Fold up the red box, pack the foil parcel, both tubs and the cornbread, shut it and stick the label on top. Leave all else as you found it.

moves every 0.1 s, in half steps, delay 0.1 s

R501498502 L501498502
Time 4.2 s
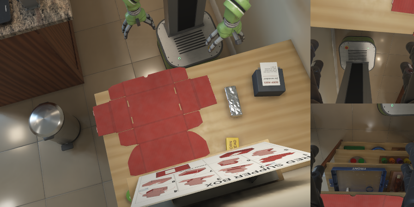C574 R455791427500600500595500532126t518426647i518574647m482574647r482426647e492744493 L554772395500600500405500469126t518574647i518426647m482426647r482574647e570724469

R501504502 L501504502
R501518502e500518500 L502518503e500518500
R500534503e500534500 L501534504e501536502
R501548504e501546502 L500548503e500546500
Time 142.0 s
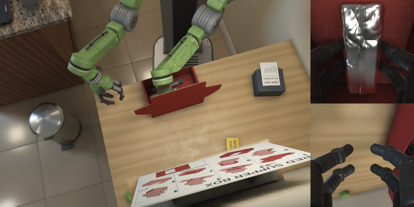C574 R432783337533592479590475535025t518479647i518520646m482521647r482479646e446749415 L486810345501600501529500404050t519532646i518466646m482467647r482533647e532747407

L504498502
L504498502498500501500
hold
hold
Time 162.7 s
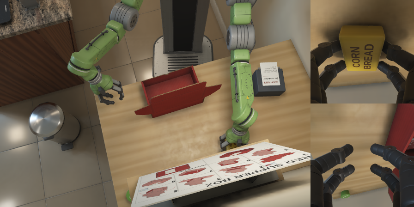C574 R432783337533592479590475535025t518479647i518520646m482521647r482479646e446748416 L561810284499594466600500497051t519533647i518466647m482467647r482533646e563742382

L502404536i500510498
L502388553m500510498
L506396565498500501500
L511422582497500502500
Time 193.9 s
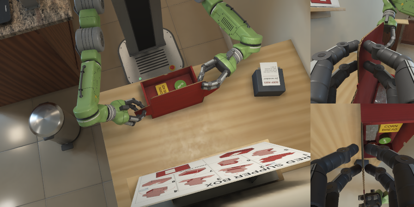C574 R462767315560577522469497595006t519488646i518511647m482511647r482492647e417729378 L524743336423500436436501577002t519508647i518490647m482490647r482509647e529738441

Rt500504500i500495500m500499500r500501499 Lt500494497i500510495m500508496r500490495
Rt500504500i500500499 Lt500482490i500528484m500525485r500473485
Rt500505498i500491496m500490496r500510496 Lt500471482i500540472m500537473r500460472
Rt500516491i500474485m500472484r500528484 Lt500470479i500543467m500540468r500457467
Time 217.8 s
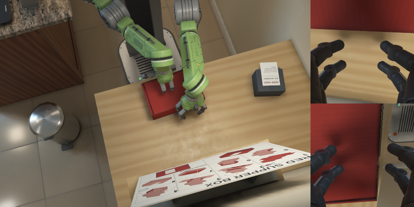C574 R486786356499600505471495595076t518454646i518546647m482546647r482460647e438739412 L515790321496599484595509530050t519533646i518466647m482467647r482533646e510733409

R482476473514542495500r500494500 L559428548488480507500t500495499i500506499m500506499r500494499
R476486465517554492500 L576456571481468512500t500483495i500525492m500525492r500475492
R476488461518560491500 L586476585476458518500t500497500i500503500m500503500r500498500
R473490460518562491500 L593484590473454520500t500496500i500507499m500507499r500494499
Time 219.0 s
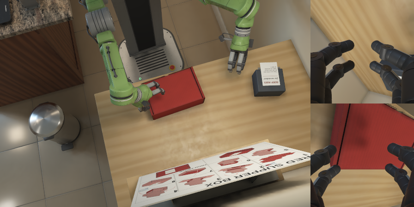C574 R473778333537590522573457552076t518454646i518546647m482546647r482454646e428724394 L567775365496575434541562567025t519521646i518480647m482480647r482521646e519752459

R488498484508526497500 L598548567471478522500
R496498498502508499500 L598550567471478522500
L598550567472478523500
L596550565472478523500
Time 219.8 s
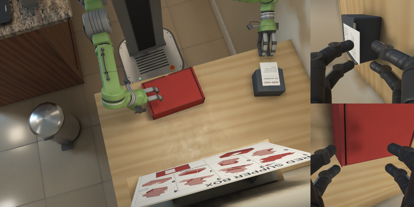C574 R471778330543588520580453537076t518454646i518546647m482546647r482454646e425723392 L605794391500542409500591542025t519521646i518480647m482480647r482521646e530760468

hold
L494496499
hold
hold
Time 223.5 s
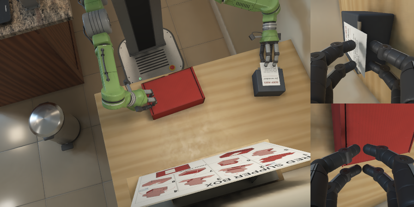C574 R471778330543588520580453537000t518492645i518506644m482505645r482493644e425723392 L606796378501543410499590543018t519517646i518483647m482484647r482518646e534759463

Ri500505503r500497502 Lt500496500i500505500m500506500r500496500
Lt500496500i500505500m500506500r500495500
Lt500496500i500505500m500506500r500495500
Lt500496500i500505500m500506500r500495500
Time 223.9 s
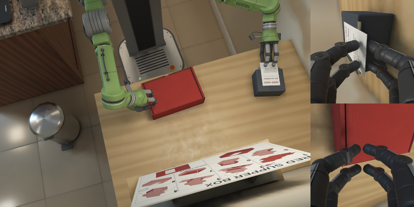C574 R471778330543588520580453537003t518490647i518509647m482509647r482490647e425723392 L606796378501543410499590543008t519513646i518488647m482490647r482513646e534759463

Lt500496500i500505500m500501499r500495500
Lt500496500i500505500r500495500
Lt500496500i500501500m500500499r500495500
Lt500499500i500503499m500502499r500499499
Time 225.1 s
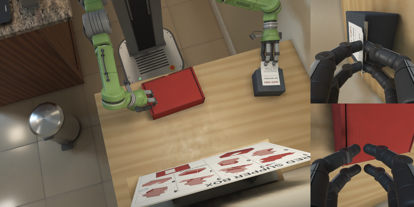C574 R471778329543588520580453537003t518490647i518510647m482510647r482490646e425723392 L607792378501543410499590543000t519504644i518495646m482495645r482505645e534759463

L492424516r500462471
L484426509500502497500
L462444489505500494500
L436466465510500490500
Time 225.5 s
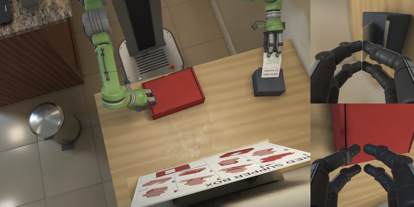C574 R471778330543588520580453537003t518490647i518510647m482510647r482490646e425723392 L605778381501543410500590543000t519504644i518495646m482495645r482505645e532756465

L414486445513500488500
L399496436514498485500
L394502432515498484500
L394502432515498484500
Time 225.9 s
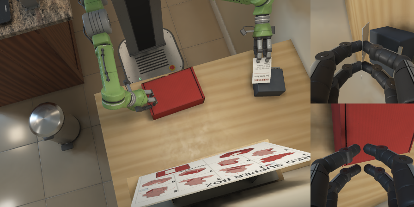C574 R471778330543588520580453537003t518490647i518510647m482510647r482490646e425723392 L589774371506551414507586551000t519504644i518495646m482495645r482505645e521757465

L396502431514498485500
L397504432514498485500
L395504436512498486500
L394502445510496487500
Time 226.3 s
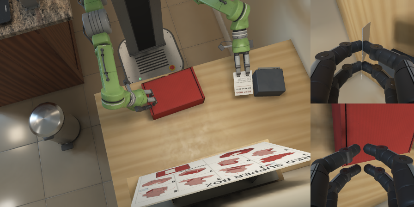C574 R471778330543588520580453537003t518490647i518510647m482510647r482490646e425723392 L568775356514559420515578560000t519504644i518495646m482495645r482505645e513757465

L390500460505494494500
L386498475499492498500
L385496494492490503500m500541468
L382494506486488508500
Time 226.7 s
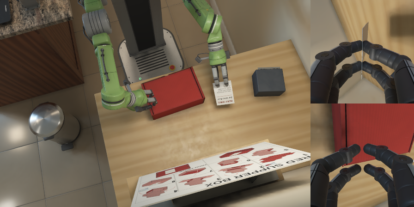C574 R471778329543588520580453537003t518490647i518510647m482510647r482490646e425723392 L545776347521561424517575564000t519504644i518495646m482495645r482505645e508757466

L380494517481486514500
L380494523479484516500
L379494526478484517500
L379492526476484518500
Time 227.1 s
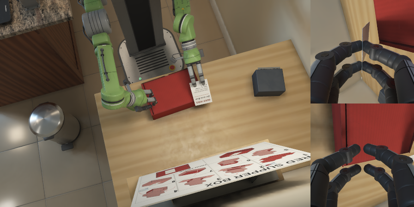C574 R471778330543588520580453537003t518490647i518510647m482510647r482490646e425723392 L520774349525554419504583556000t519504644i518495646m482495645r482505645e505758475

L379494526479484518500
L390492523479484516500
L432494516486490511500
L476498508
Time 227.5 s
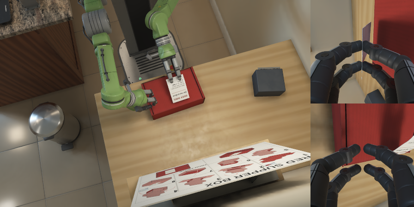C574 R471778330543588520580453537003t518490647i518510647m482510647r482490646e425723392 L496773353529544415489590542000t519504644i518495646m482495645r482505645e506760477

hold
hold
hold
hold
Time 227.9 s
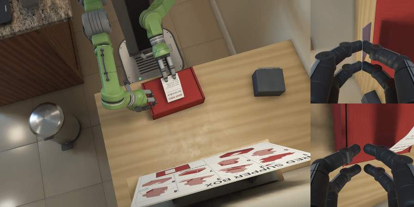C574 R471778330543588520580453537003t518490647i518510647m482510647r482490646e425723392 L492772354530542414486591540000t519504644i518495646m482495645r482505645e506761477

L501500502
hold
Lt499475484i500542466m500541467
hold
hold
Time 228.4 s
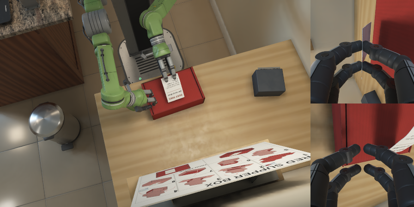C574 R471778330543588520580453537003t518490647i518510647m482510647r482490646e425723392 L493773354530542414486591540000t519504644i518495646m482495645r482505645e506761477

R544500515e518518504 L500528500e499498498
R586504528e518516504 L498554501503500500500e501508502
R606512538 L499560508510502503500
R599518538 L498550517518502507500
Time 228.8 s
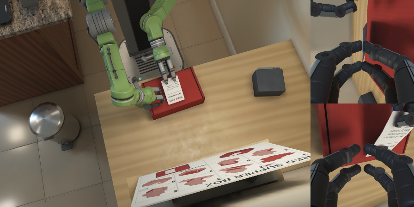C574 R482779333543588520580453537004t518490647i518510647m482510647r482490646e428725393 L492780354530544415486590541000t518505644i518495646m482495645r482505645e506761477

R584530539 L498538514530500510500
R563544538 L499526508537500512500
R534542525 L495510504527500510500
R508536511
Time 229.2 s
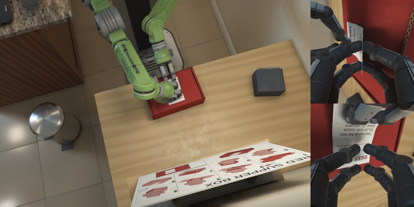C574 R498786341542588520580453537004t518490647i518510647m482510647r482490646e435728396 L492788356525562426480578559000t518505644i518495646m482495645r482505645e505760474

R498526504
R497524502
R498524504
R501528504t500495502
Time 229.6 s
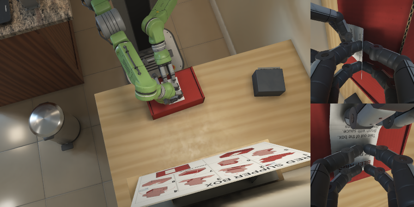C574 R498791341543588520580453537000t518495644i518510647m482510647r482493645e436731397 L492788356525564428479577561000t518505644i518495646m482495645r482505645e505759473

R502526506t500492503r500496502
Rt500489505r500493504
Rt500487506r500490505
Rt500485507r500489506
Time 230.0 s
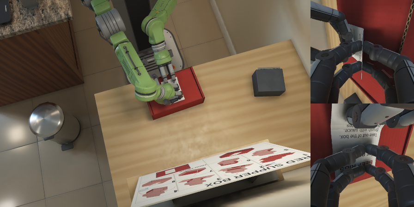C574 R498792340543588519580453537000t519498642i518511647m482511647r482497643e436732396 L492789357525564428479576561000t518505644i518495646m482495645r482505645e505759473

R500520507t500483507r500487506 L501500502500500500500
Rt499482507r500486506
Rt499481507r500485506
Rt499480508r500484507
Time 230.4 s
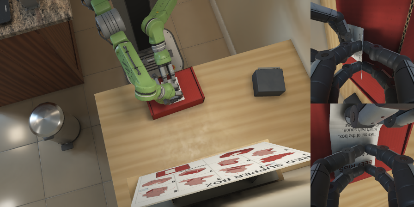C574 R498792340544588519580452537000t519497643i518511647m482511647r482496644e436732396 L492789357525565428479576561000t518505644i518495646m482495645r482505645e504759472

Rt499479508r500483507 Lt500478487i500537473m500537473r500466477
Rt499478508r500482507 Lt500490495i500517491m500517491r500484492
Rt499477507r500482506 Lt500501500i500499500m500499500r500501500
Rt499476508r500481506 Lt500502500i500498500m500498500r500502500
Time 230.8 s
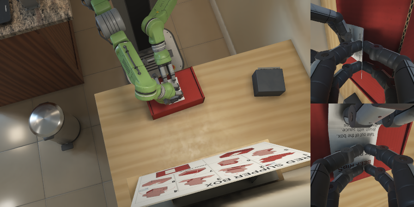C574 R499791341544588519580452537000t519495645i518511647m482511647r482494645e436732396 L492789357525565428479576561000t518505645i518495646m482495646r482505645e504759472

Rr500481506 Lt500503500i500497500m500497500r500503500
Rt499475508r500480506 Lt500503500i500497500m500497500r500503500
Rt499475507 Lt500505499i500494500m500494500r500505500
Rr500480506 Lt500512500i500488500m500488500r500512500
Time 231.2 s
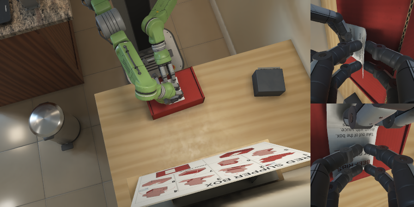C574 R499791341544588519580452537001t519493645i518511647m482510647r482493646e436732396 L492789357525564428479576561002t519510645i518491646m482492646r482509646e505759472

Rt499475506r500479505 Lt500516500i500487500m500487500r500516500
Lt500515501m500490501r500515501
Rt498475506r500479505 Lt500511500r500512500
Rr500479506 Li500500501m500499500r500508500
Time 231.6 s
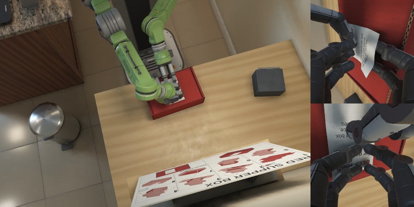C574 R499791341544588519580452537002t519492645i518511647m482510647r482492646e436732396 L492788356525564427479577561029t519524646i518479646m482479646r482520646e504759472

Rr500479506 Lt500495499i500511497m500510497r500493498
Rr500478506 Lt500484496i500524491m500523491r500477492
Lt500473490i500536480m500536481r500464482
Lt500476489i500530481m500530482r500467481
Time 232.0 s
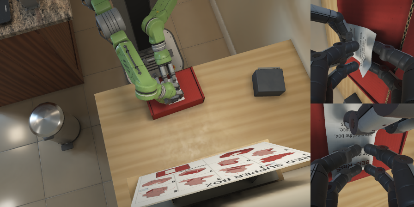C574 R499791341544588519580452537003t518492645i518511647m482510647r482491646e436732396 L492789357525564428479577561007t519516643i518493642m482492642r482512644e504759472

Lt500487495i500515494m500517493r500478489
Rr500477506 L498492501t500495499i500506500m500507499r500487495
Rt498476507 L496486505t500500502i500500503m500501502r500494499
L495486506t500502502i500496503m500497502r500497500
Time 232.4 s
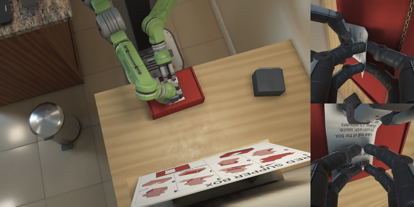C574 R499791341544588519580452537003t518492645i518511647m482510647r482491646e436732396 L492789357525565428479576561000t519511643i518499641m482497641r482509644e505759472

Rt498477507 L494488509t500503501i500494502m500496501r500499499
Rr500476506 L494488512t500504500i500493502m500494502r500500499
L492488516t500503500i500493502m500493502r500501499
L492490519i500495502m500494502r500501499
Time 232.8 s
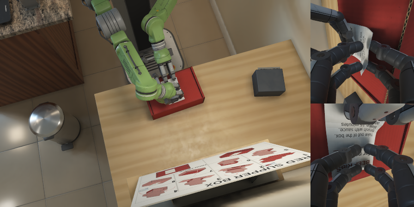C574 R499791341544588519580452537003t518492645i518511647m482510647r482491646e436732396 L492788358525564428479576561008t519517646i518493644m482492643r482513646e505759473

R498500501500500500500r500475506 L500500500t500501500i500495502m500495502r500501499
hold
hold
Rt500487503r500485503
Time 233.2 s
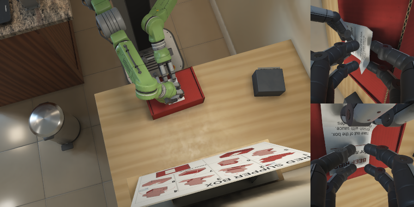C574 R500789341544588519579452537011t517483649i518511647m482510647r482482649e436731396 L492788358525564428479577561015t519518646i518488646m482487646r482515646e505759473

Rt500489503r500487503 Lt500499500i500501500m500501500r500499500
Rt501491503r500489503
Rt501493502r500491502 Lm500500501
R494520502t501494502r500492502 L498492494m500499500
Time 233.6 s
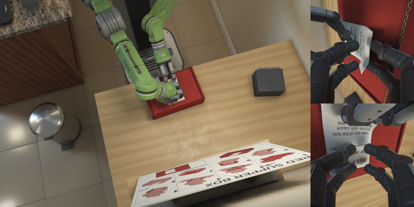C574 R500789341544588519579452537011t518484649i518511647m482510647r482482649e436731396 L492787358525564428479576561014t519518646i518488646m482487646r482514646e505759473

R494526505t501495502r500493502 L499484488i500499500
R492532506501500504500t501495502r500494502e500524503 L499484488e496496491
R493536508t501495502r500494502e501528502
R496534511t501494502r500492503e500522503
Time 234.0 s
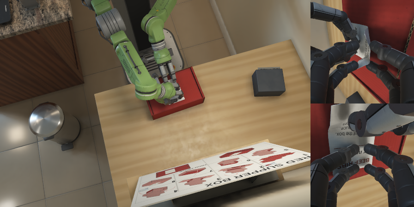C574 R499790340543588518580453537005t518490647i518511647m482510647r482488647e436732397 L492785356525564428479576561015t519518646i518487646m482486646r482514646e504759472

R498532511504500502500r500491504
Rr500490504 Lr500501500
Rt501490504r500489504
L500500500500500500500
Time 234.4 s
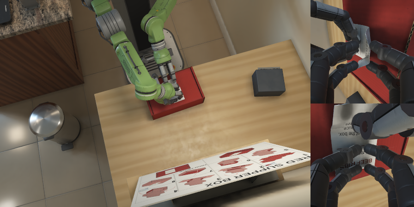C574 R498791340543589518580454537002t518493645i518511647m482510647r482492646e436733396 L492785356525564428479576561015t519518646i518487646m482486646r482515646e504759472

Rt501489504
Rr500487505 Lr500499500
Rt501488504
hold
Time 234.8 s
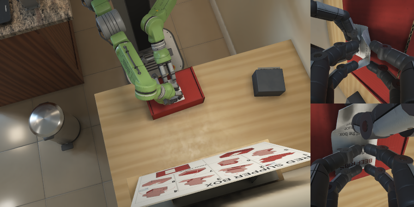C574 R498791340543589518580454537002t518493645i518511647m482510647r482492646e436733396 L492785356526564428480576561015t519518646i518487646m482486646r482515647e504759472

Rr500486505
Rt501487505
hold
Rr500485505
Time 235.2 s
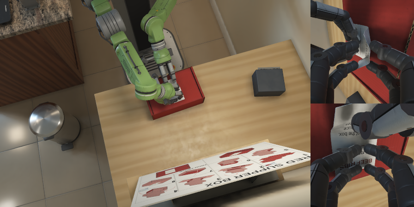C574 R498791340543589518580454537002t518492645i518511647m482510647r482491646e436733397 L492785356526564428480577561015t519518646i518487646m482486646r482515647e504759472

Rt501487505 Lt500501500i500498501m500499501r500501500
Rr500485505 Lt500505500i500493501m500493501r500506500
Rt501486505 Lt500510500i500486501m500487501r500513500
Lt500511500i500485500m500485500r500514500
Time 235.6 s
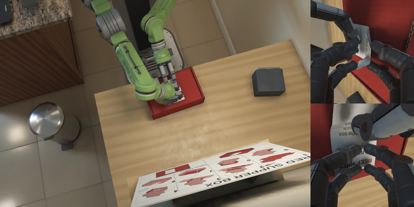C574 R498791340543589518580454537003t518492646i518511647m482510647r482491646e436733396 L492785356526564428480577561021t519521647i518484646m482483647r482517647e504759472

Rr500484506 Lr500513500
Lr500509500
Li500497500r500507499
Rr500484505
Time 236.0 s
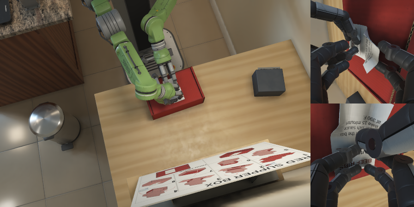C574 R498790340543589518580454537003t518491646i518511647m482510647r482491646e436733397 L492785356525564428480577561044t519531647i518471646m482471646r482530647e504759472

L500500503
Rt501486505 L498498507t499498500r500503500
L496498511i500501500m500502500r500502500
Rr500483505 L495496514t500494499i500508499m500508499r500493499
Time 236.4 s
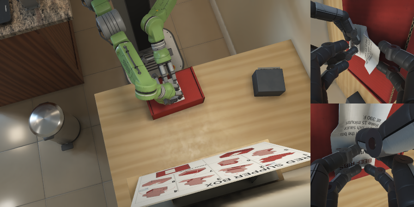C574 R498790340543589518580454537003t518492646i518511647m482510647r482491646e436733397 L492785356525564428480577561045t518531647i518470646m482470646r482532647e504759472

L495496514t500491498i500513497m500513497r500488497
Rt501485505 L495496516t500493498i500510497m500510497r500490497
R500528513 L493494518t500494499i500507499m500507499r500492498
Rr500482506 L493494518i500502501m500502501r500497500
